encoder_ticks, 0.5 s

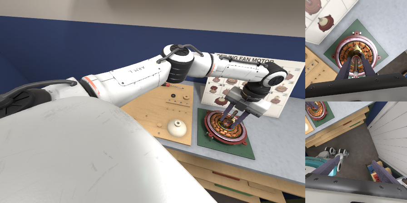R joints 18 132 13 105 -40 106 -159, 272 -379 430, 0 0 -100, 0 -100 0, 128. L joints 89 4 -100 47 96 -82 41, 593 58 76, 0 0 -100, -3 -100 0, 41. Torso joints 358. Base. Head 49 46. Camera 123 61 528, 45 53 -72, 76 -65 0
2255,3550,2199,3243,1594,3259,237,128,3064,2094,907,2581,3145,1114,2515,41,358,0,0,2048,2609,2570

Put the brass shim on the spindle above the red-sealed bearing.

2255,3550,2199,3243,1594,3259,237,128,3127,2105,949,2598,3158,1039,2520,41,358,0,0,2048,2607,2570
